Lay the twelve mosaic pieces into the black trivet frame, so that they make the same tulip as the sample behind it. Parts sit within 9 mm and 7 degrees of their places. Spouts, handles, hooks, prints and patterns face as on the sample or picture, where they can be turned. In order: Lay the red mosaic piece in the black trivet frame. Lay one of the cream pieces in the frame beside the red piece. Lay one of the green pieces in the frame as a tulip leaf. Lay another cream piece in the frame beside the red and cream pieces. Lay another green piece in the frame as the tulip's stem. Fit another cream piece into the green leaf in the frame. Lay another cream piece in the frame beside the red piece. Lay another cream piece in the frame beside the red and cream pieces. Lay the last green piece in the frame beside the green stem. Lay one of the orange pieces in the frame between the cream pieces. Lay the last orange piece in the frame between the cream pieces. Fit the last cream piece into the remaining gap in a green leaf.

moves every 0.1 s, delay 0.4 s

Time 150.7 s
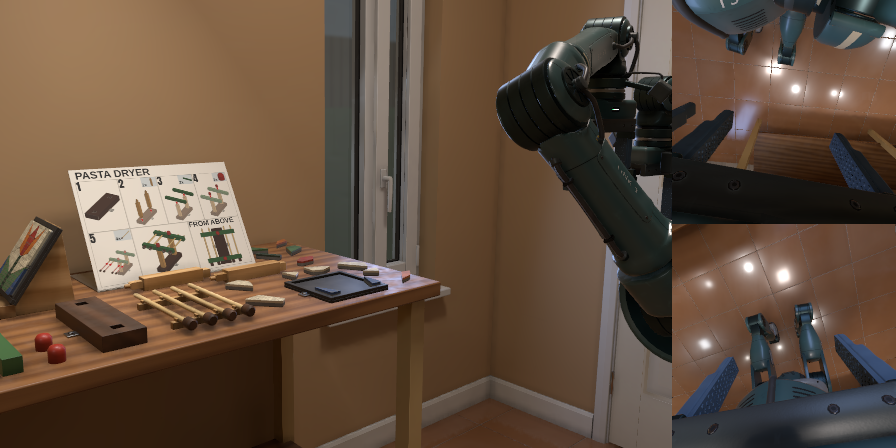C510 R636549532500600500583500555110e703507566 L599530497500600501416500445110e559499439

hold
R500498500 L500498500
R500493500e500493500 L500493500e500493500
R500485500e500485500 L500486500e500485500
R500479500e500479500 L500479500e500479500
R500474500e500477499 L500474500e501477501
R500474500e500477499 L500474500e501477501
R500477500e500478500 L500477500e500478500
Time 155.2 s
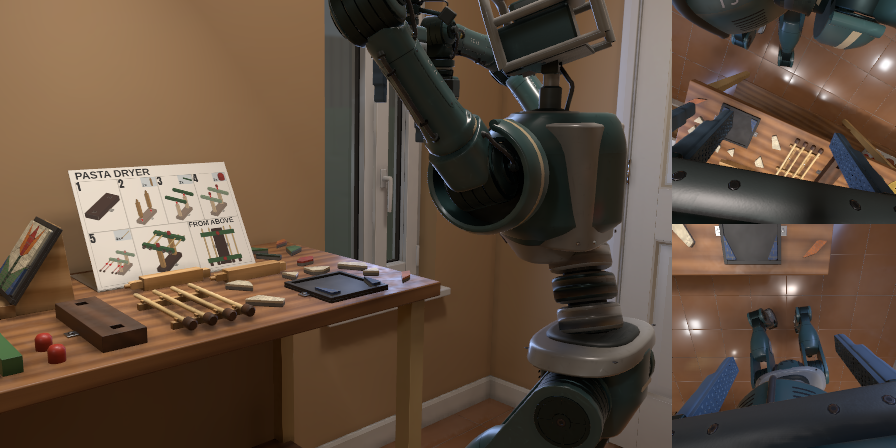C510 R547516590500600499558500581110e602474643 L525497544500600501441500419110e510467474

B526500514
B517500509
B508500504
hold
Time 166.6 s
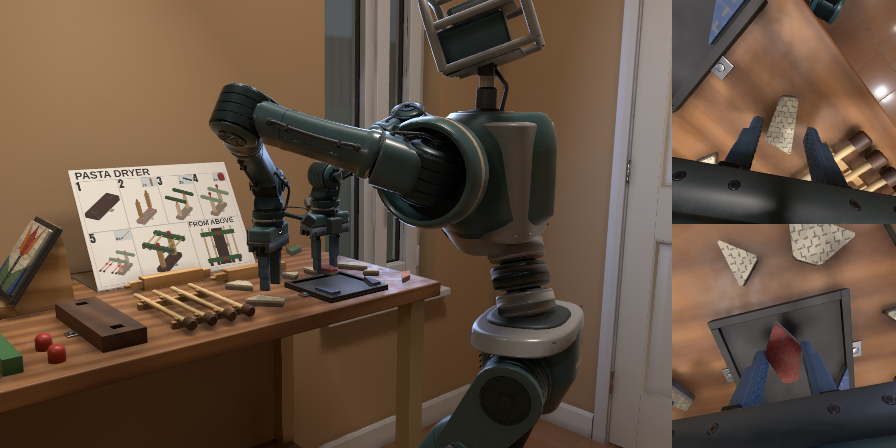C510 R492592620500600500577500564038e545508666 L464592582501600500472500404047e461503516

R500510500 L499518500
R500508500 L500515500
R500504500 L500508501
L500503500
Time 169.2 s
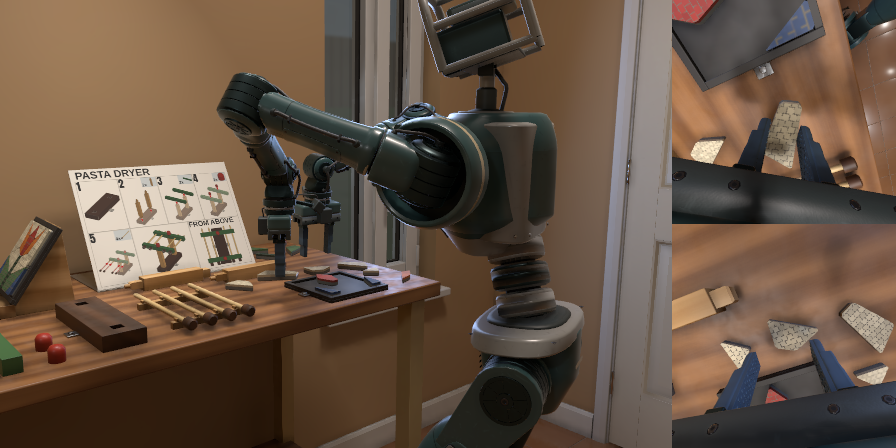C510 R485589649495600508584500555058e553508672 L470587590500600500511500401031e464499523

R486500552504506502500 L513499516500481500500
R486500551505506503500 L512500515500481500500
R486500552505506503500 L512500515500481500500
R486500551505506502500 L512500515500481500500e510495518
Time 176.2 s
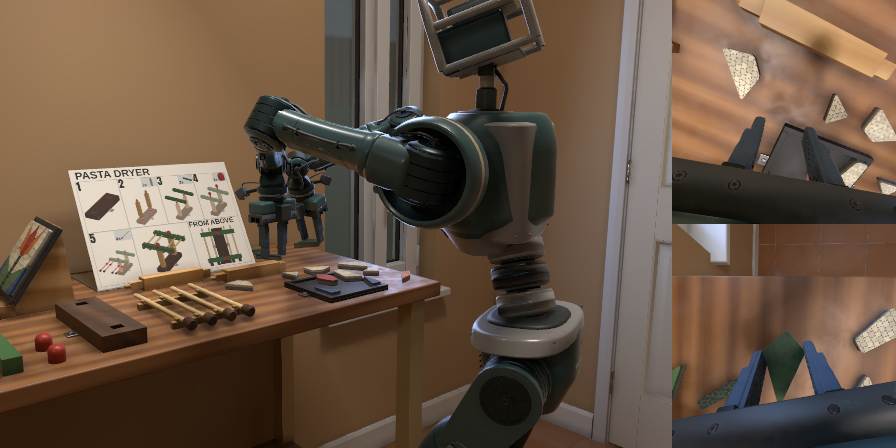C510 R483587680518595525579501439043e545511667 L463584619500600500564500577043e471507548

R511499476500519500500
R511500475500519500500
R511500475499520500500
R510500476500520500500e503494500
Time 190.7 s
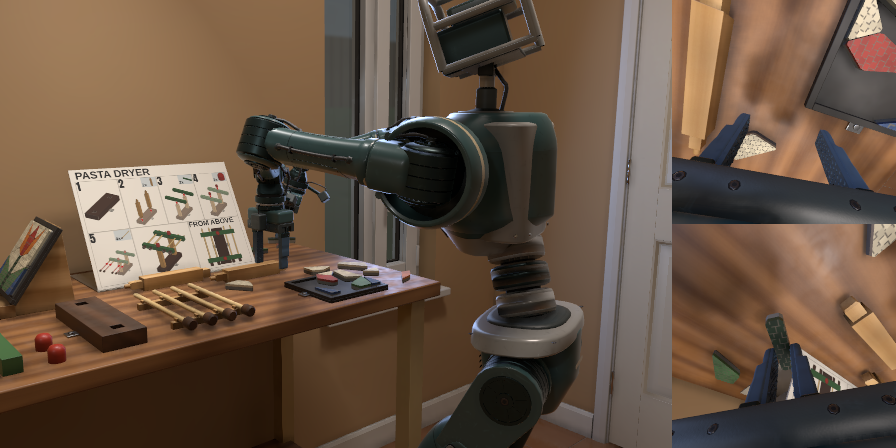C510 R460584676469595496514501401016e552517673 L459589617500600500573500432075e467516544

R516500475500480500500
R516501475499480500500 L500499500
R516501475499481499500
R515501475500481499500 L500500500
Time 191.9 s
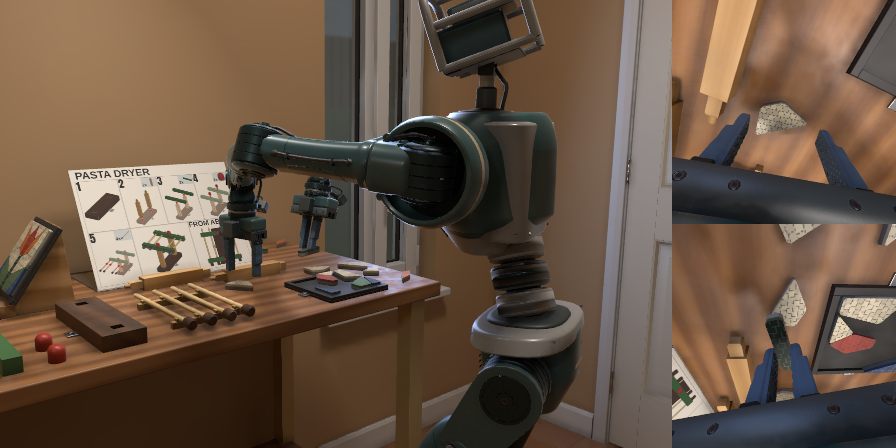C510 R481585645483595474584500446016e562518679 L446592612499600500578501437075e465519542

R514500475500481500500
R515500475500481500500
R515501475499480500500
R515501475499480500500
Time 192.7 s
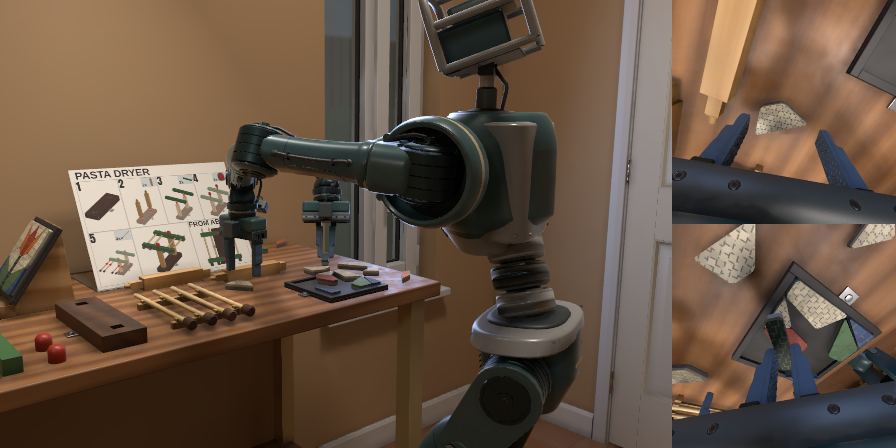C510 R493586624499595469600501500016e558519677 L446592612499600500578501437075e465519542

R515503478500480500500
R512507482500481500500
R510511487500481500500
R506511494500483500500
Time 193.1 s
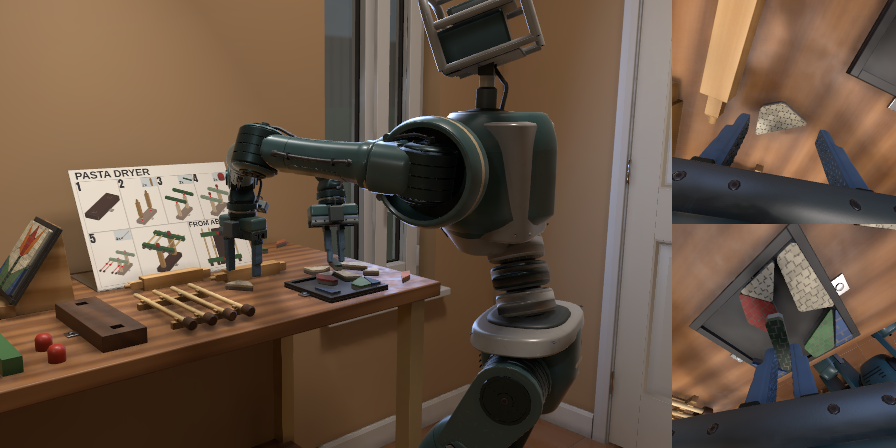C510 R499586613508595470596500528016e554519675 L446592612499600500578501437075e465519542

R503509498500486500500
R501505500500492500500
R500502500
hold
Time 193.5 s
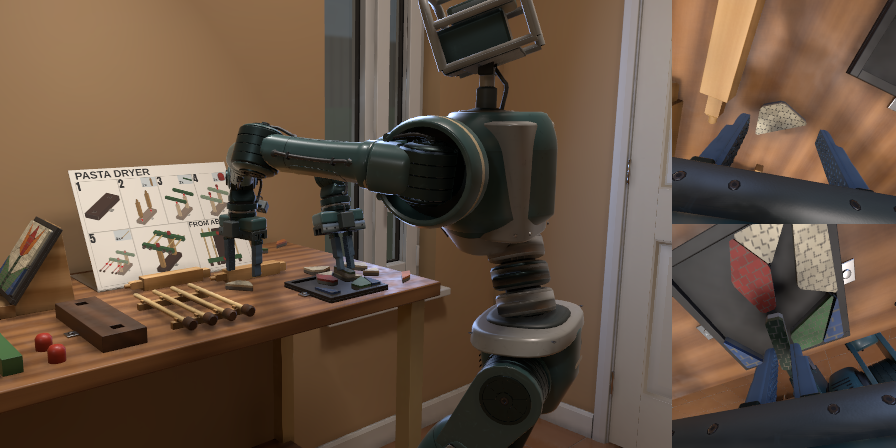C510 R505589606516595474584500554016e549520671 L446592612499600500578501437075e465519542

hold
R500500498
R500500497499501500500
hold
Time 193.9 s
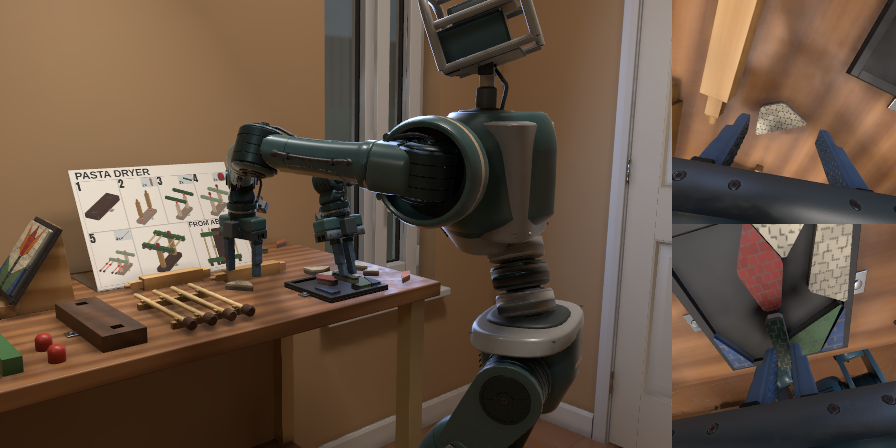C510 R506592605520595477576500564016e547522670 L446592612499600500578501437075e465519542

R501501499 L500501500
R501505500 L500508501
R500508500 L500516502500501499500
R500508500 L500517501
R500507500 L499512500
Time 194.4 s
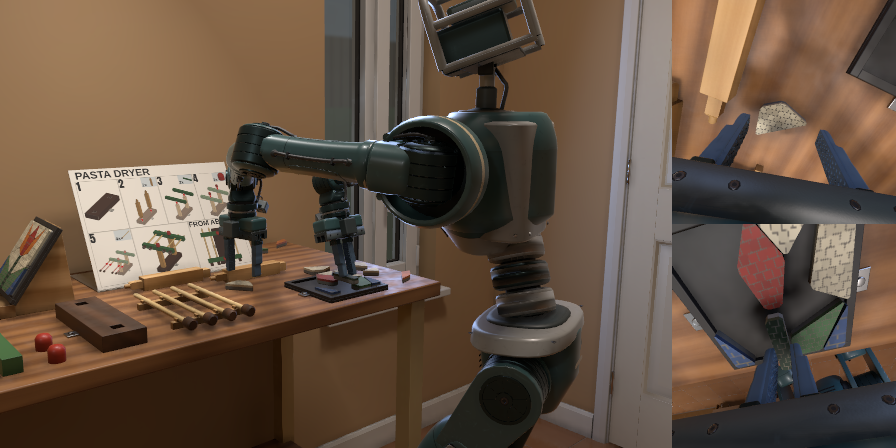C510 R505592604519595476577501564016e547522670 L446592612499600500578501437075e465519542

R500504500 L500506500
hold
hold
R500500500500500500510 L499500500500500500477
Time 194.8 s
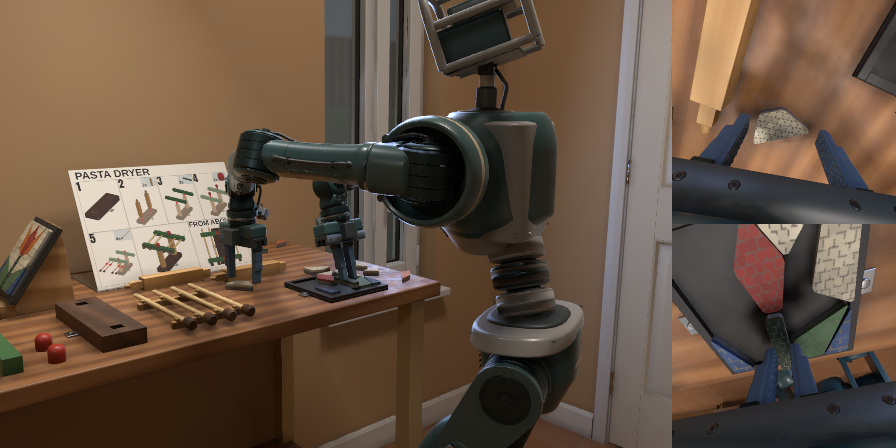C510 R506594604520595476577501564016e547524670 L446597613500600500577500436075e465522543

R500500500500500500505
L500500500
hold
hold
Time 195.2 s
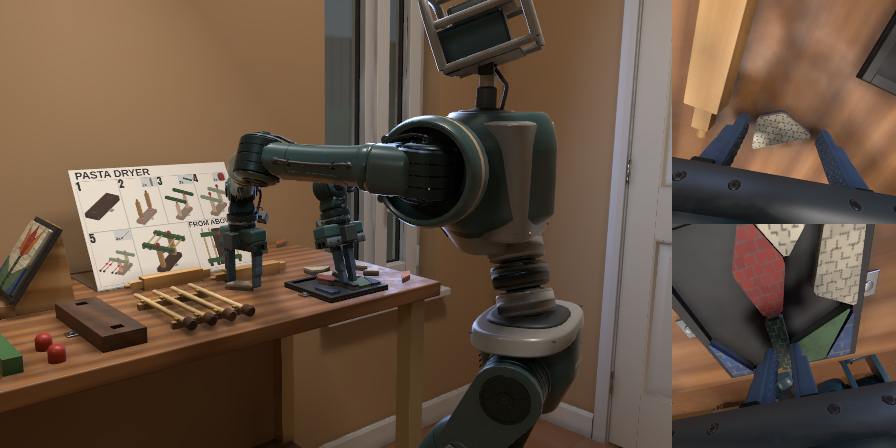C510 R506595604519595476577501564016e547524670 L446599613500600500577500436075e465523543

hold
R500499500 L500498500
R500493501 L500493500
R500487503500499500526 L500486500500499500500
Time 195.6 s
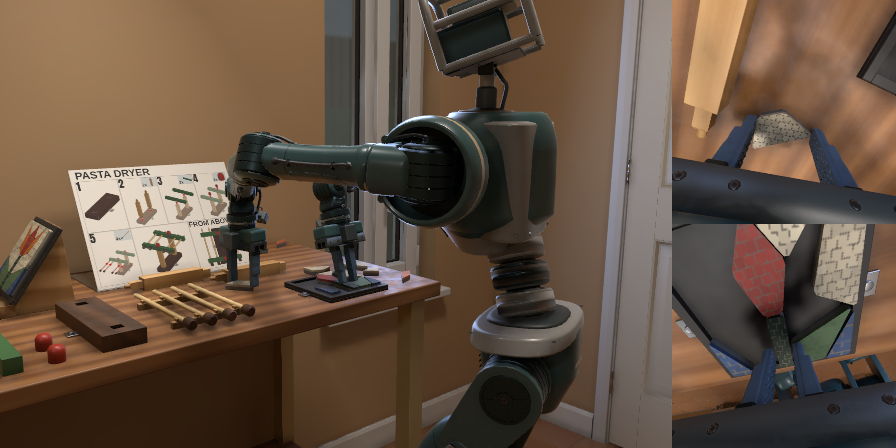C510 R506595604519595476577501564021e547524670 L446599613500600500577500436061e465523543

R501484511501497501500 L502477500500496500500
R501485522502494502500 L506472500500492500500
R502491535503490503500e517489510 L517478502500487500500e501481498
R503497545505487504500 L527488503499484500500e503483500
R504500549505486505500 L533496503499482500500e503487502
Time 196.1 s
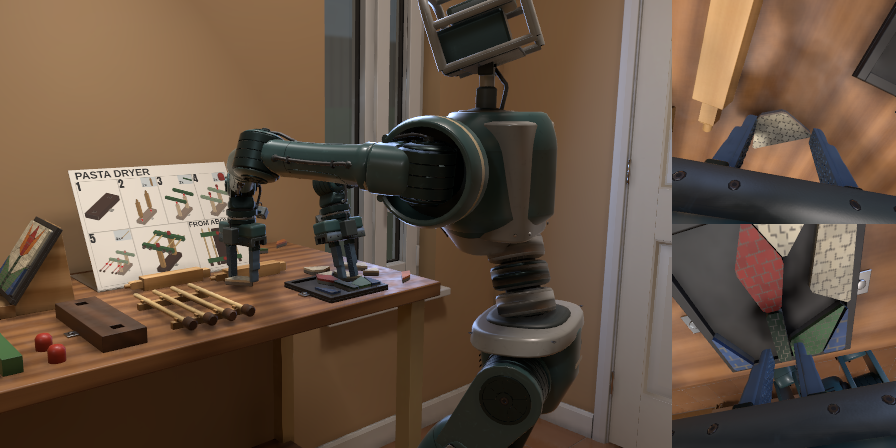C510 R506592605520595476576501565029e547523670 L446595613500600500578500437061e465521543

R503500550505485505500 L534498503500481500500
R503501550504485505500 L535500503500481500500
R502501549504485506500 L534500504500482500500
R502501549504485506500 L534500504500482500500
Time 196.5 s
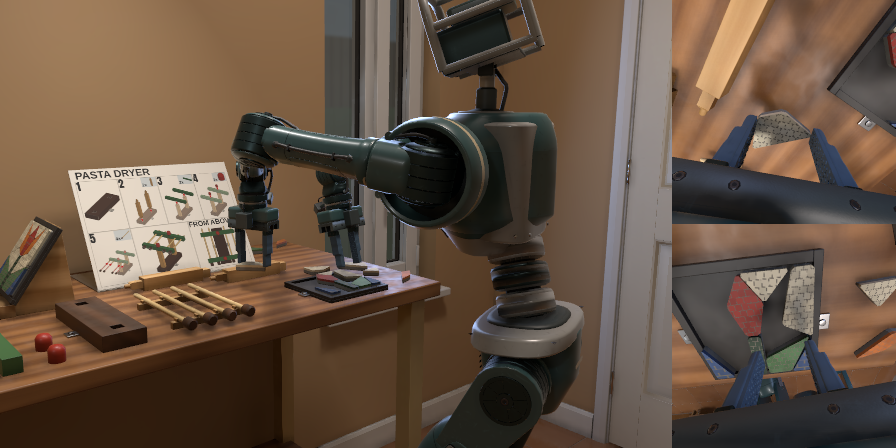C510 R507589621517597484566501575047e554519674 L454587613500600500588500453061e465514542

R502500548504485506500 L534499503500481499500
R501501544503485506500 L534499503500481499500
R501503537503485506500 L534499503500481500500
R501507525502487506500 L534500503500481500500
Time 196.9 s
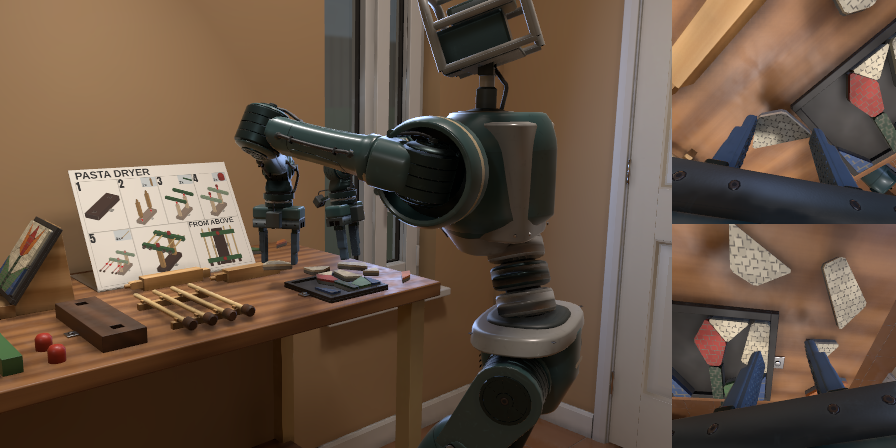C510 R508589642512599492548501588047e565519680 L468587615500600500598500479061e467510543

R500509514502489505500 L534500503500481500500
R499507506 L534500503500481499500e512490514
R500503502501498501500 L534500503500481499500
L533500503500482500500
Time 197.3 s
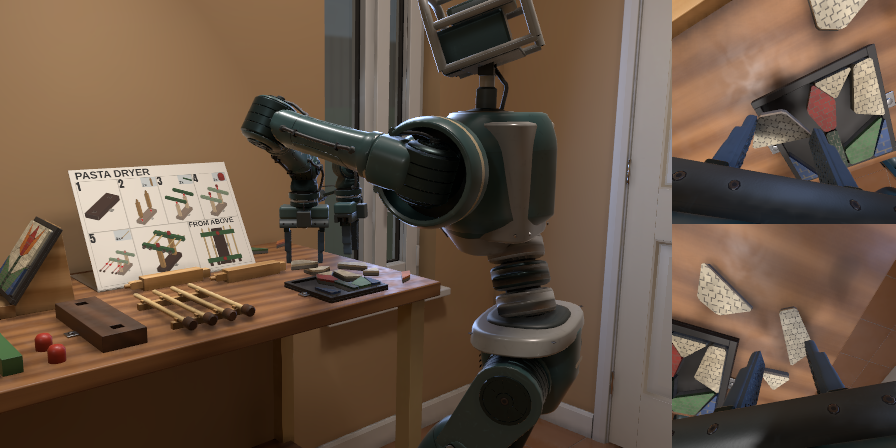C510 R508590659504600498528500596047e575520683 L483587616500600500600500506061e470507546

L533501503500482500500
L528505503499481500500
L522510503500481500500
L512512502500484500500
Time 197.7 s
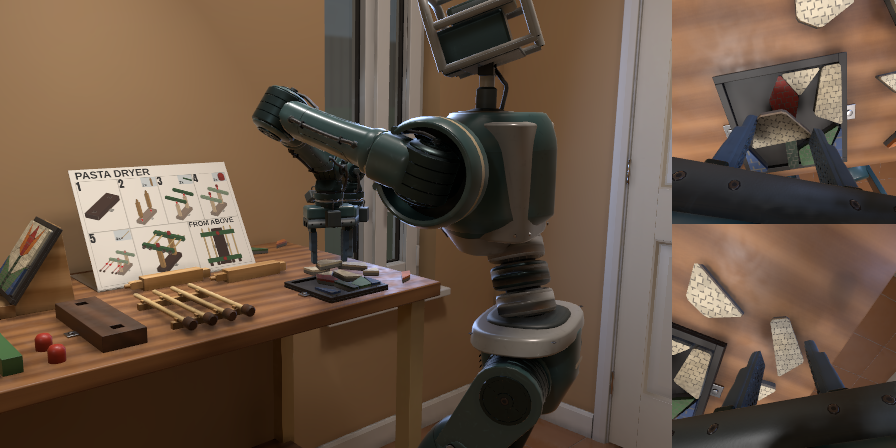C510 R508592662500600500521500598047e578521684 L497587618500600500594499533061e474503552

L505510500500487500500
L501506500500492500500
hold
L500500500
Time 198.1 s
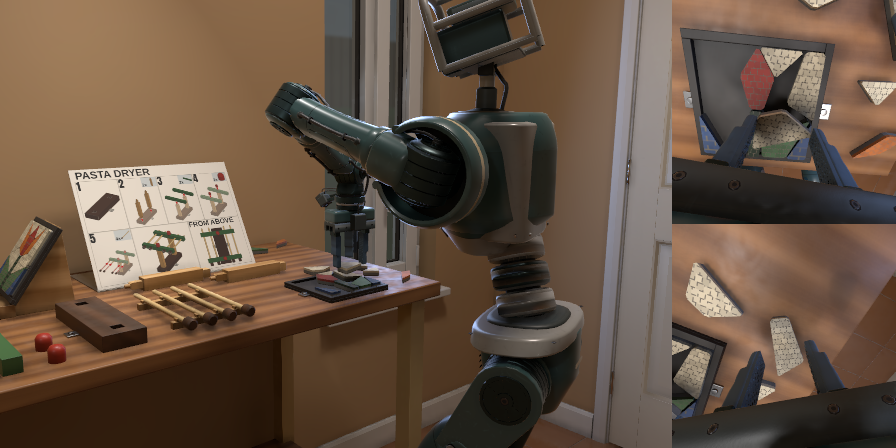C510 R508592662500600500521500598047e578521684 L508590619500600500583500556061e479501558

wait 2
L499503500500499500500
L498506501501498500500
L498505501
L499502500500499500500
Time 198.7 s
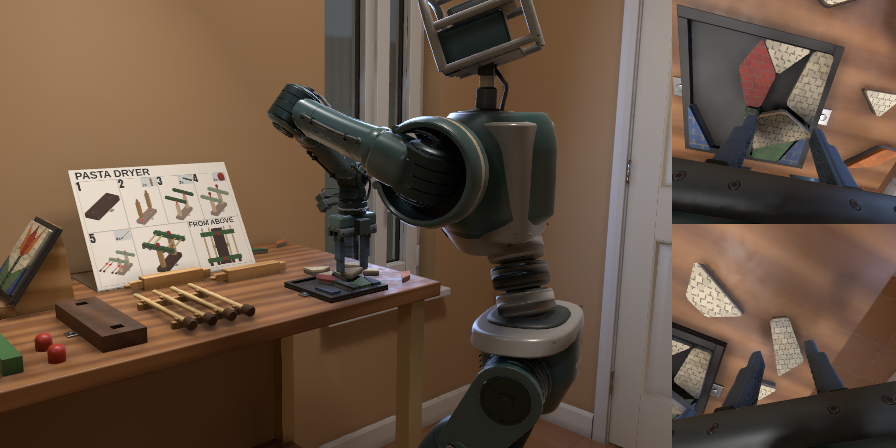C510 R508592662500600500521500598047e578521684 L508592619500600500577500564061e480502559

hold
hold
L500501500
L500503500
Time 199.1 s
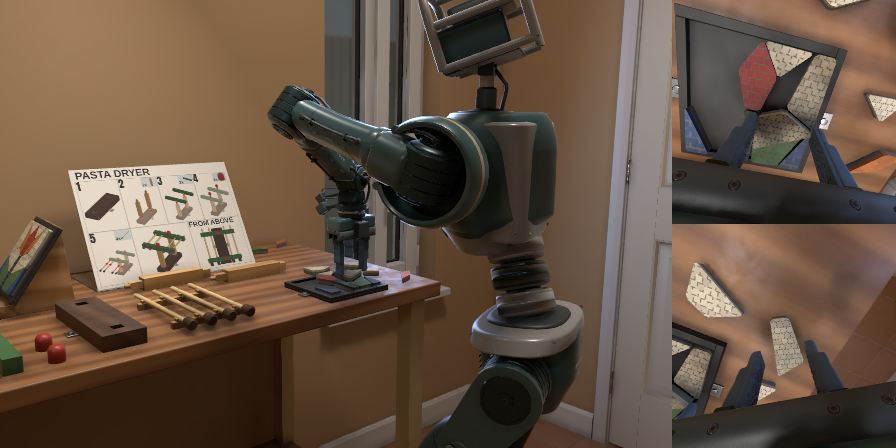C510 R508592662500600500521500598047e578521684 L508594619500600501576499565061e480502559

L500504500
R500501500 L500504500
R500508501 L500504500
R500515501 L500504500
R500517501e498505500 L501503500500501500500
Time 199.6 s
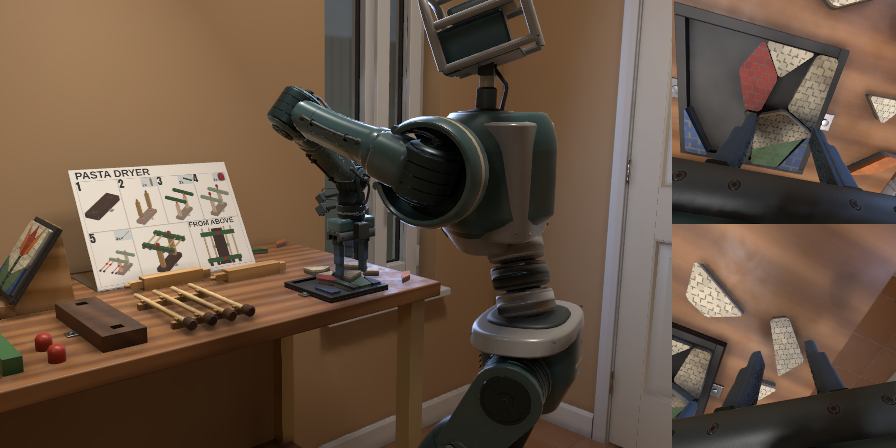C510 R508592662500600500521500598047e578521684 L508594619500600501575500566061e480503559

R500515500499500501500e499503500 L502501500
R500509500 L502500499500501501500
hold
L500500500
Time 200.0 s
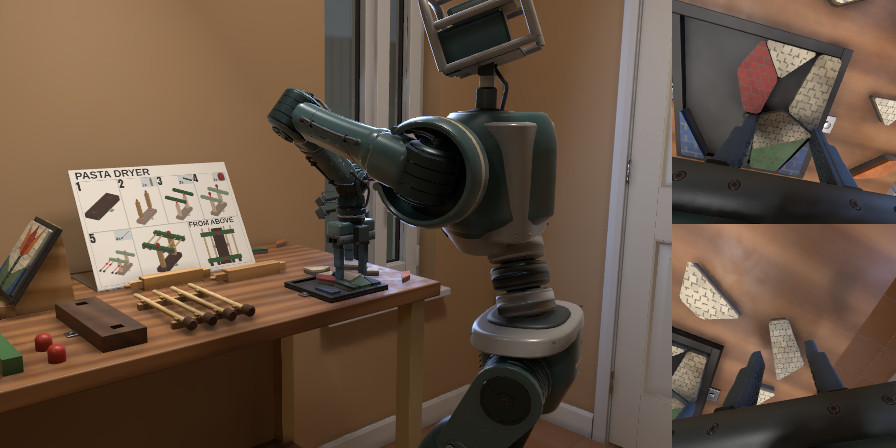C510 R508595662500600500521500598047e578522684 L508596619500600501575499566061e480504560

R500499500500500500477 L500500500500500499510
L500500500500500499505
R500500500 L500500500500500500500
hold
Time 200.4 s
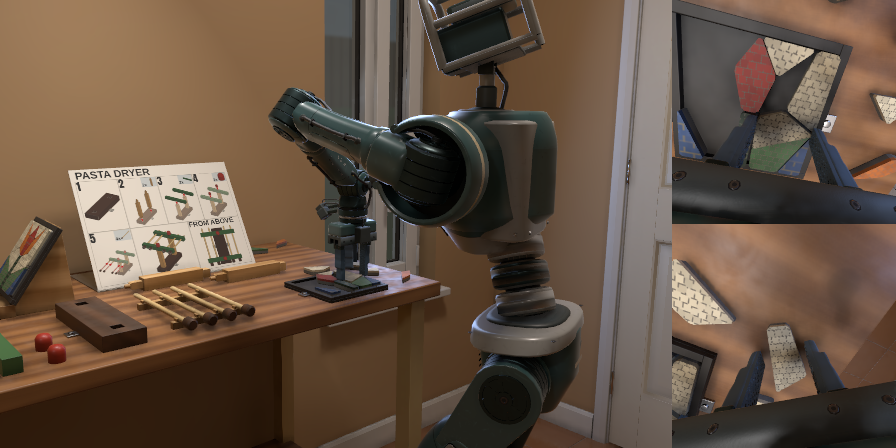C510 R508599662499600499521501598047e578523684 L508596619499600501576500565061e481503560

hold
hold
R500499500 L500499500
R500494500 L500493500
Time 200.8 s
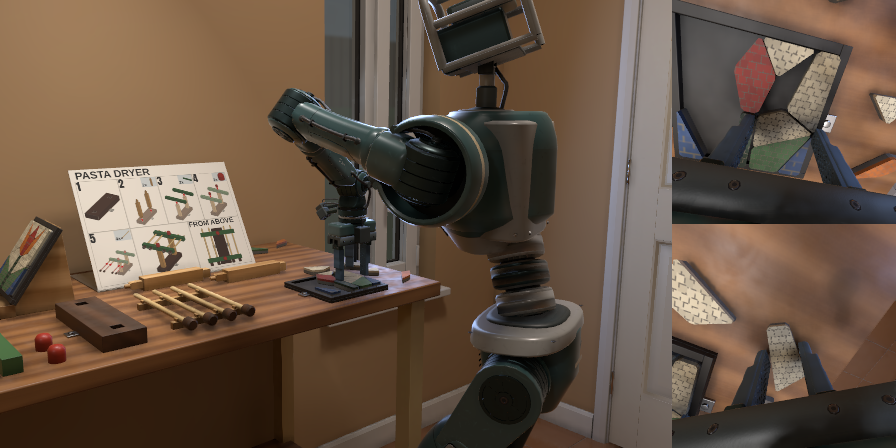C510 R508599662499600499521501598032e578523684 L508596619500600501576500565066e480504560

R500486500500501500500 L499486498500500500524
R499476499500503500500 L497479493
R496471495500505500500 L495474486
R488476479500508499500 L491474475
R479485462500510499500 L487475466
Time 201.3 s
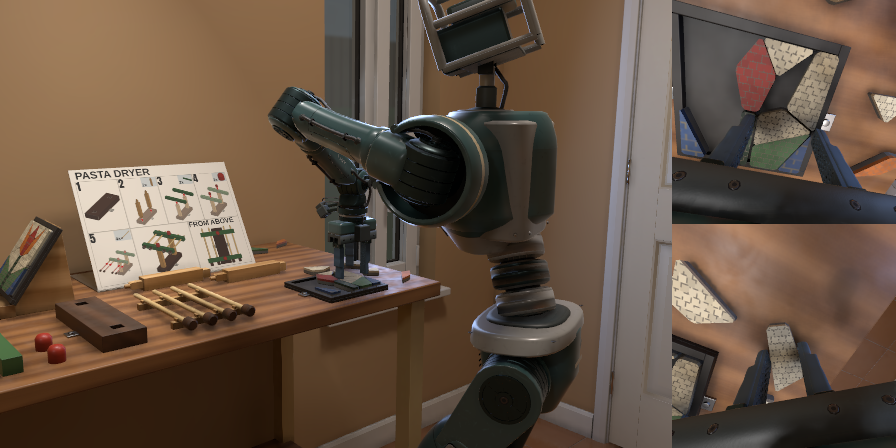C510 R508598662499600499521501598032e578523684 L508595619500600501576500565067e481503560

R473493452501511500500e457493486 L484476460
R472498450500512500500e456494483 L484475459
R472500450500512501500e456497480 L485476460499500500500
R472500450500512501500e457498477 L486476460
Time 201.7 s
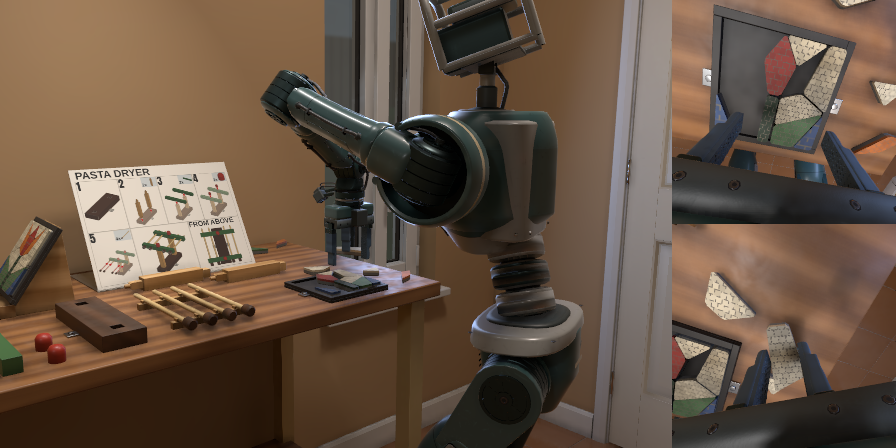C510 R505588656500600499530501595032e576519683 L506584611499600501576500565090e478496553

R472500450500512500500e457499473 L486476460
R472500451499512500500e460499471 L485476460
R476503456499511501500e465503472 L487479464
R480507465500511501500 L489482469
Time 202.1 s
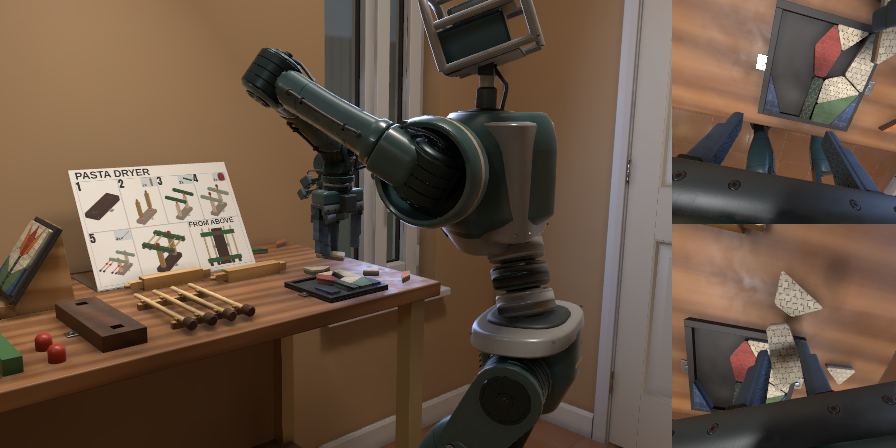C510 R493587635500600500545500589032e558517677 L499574594499600501576500565090e472488534

R488512479500510500500 L491486478
R495515491500509500500 L494491485
R499511498 L497496492
hold
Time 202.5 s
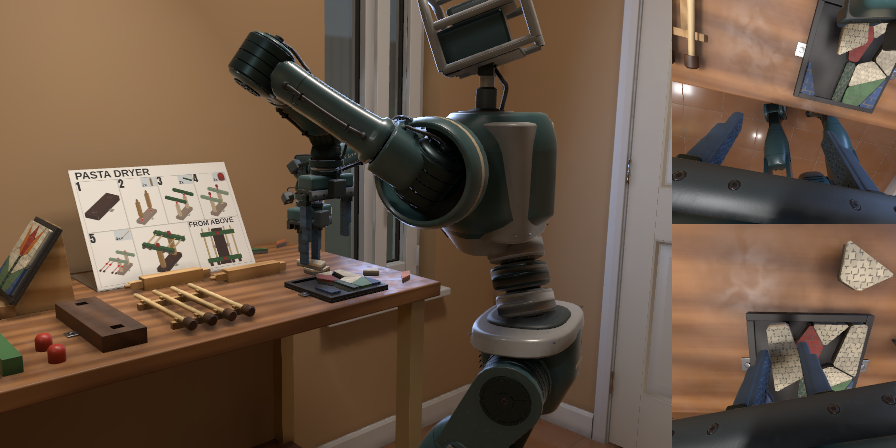C510 R483588615500600500560500580032e541517665 L494565578500600501576500565090e470483514

L500500500499500500500
hold
hold
R500502500
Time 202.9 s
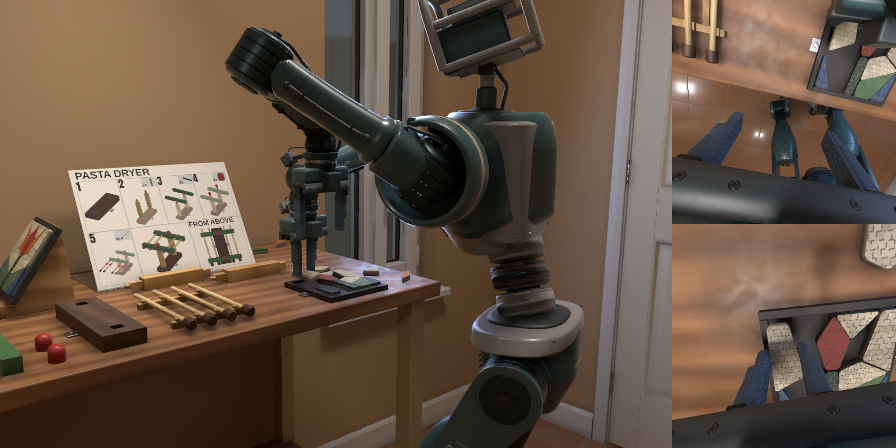C510 R481592612500600500568500574032e536520660 L491561573500600501576500565090e470483505

R501504500499499500500
R501508500
R500510500
R500510500
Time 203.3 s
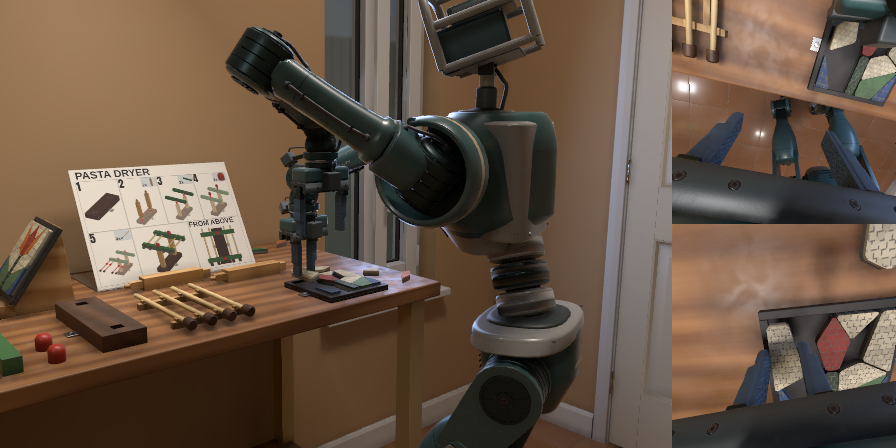C510 R481592612500600500568500574032e536520660 L491561573500600500576501565090e470483505

R500508500
R500505500
R499502500500500501510
R499500500500500501505
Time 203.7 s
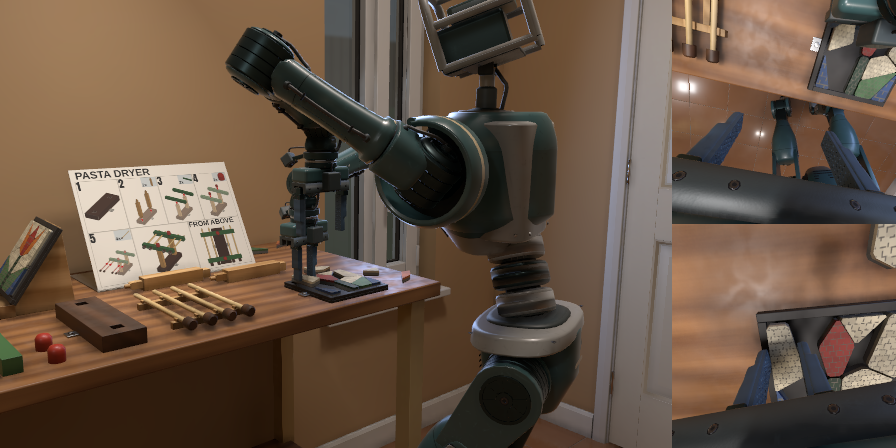C510 R481596612500600499567501574032e536522660 L491561573500600500576501565090e470483505

R500499500
R500495500
R500490500500500500540
R500483500501500499540
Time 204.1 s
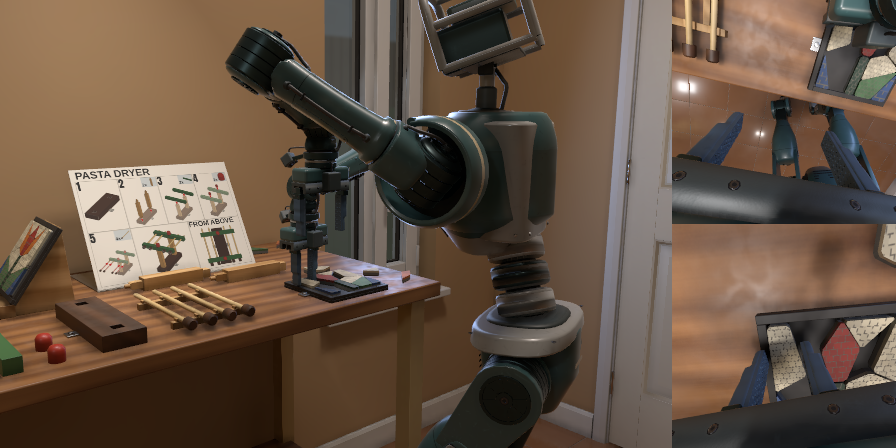C510 R480598611499600499567501574042e536523660 L491561573500600500576501565090e470483505

R500478500501500499540
R500473500500500500540
R500473501500500500532
R500478500
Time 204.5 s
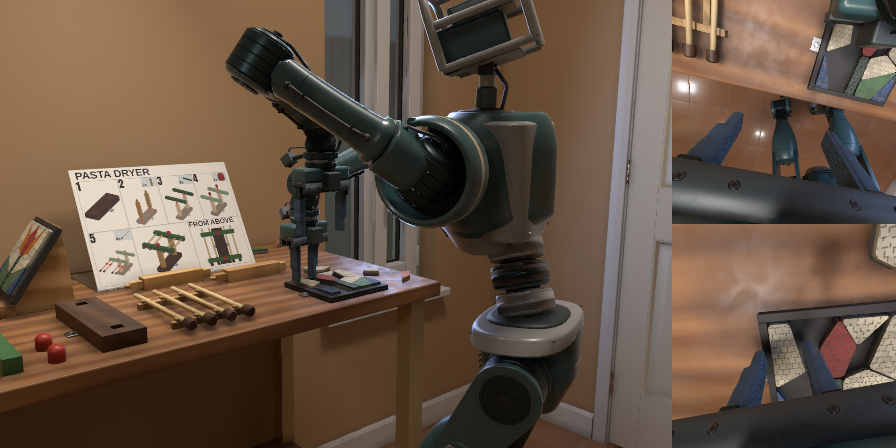C510 R480595612499600499567501574045e536522660 L491561573500600500576501565090e470483505

R499485500
R500492500
hold
hold
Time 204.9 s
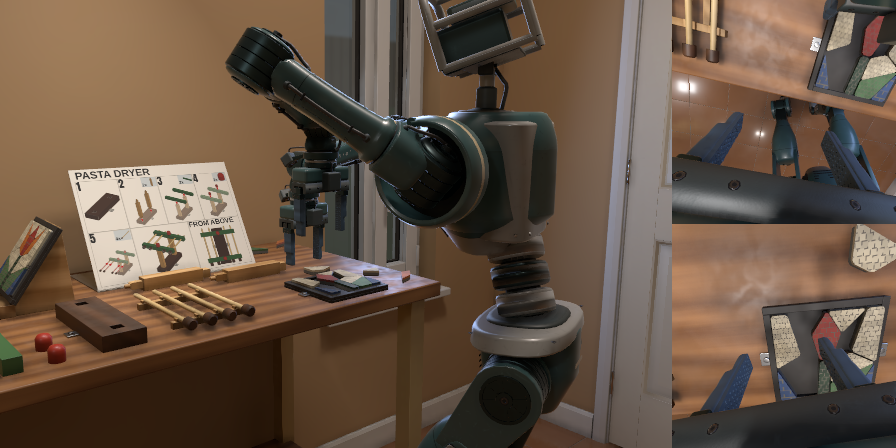C510 R481584612500600500567501574081e537517661 L492561573500600500576501565090e470483505

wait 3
B500498503
B498495507
B495492513
B492489518
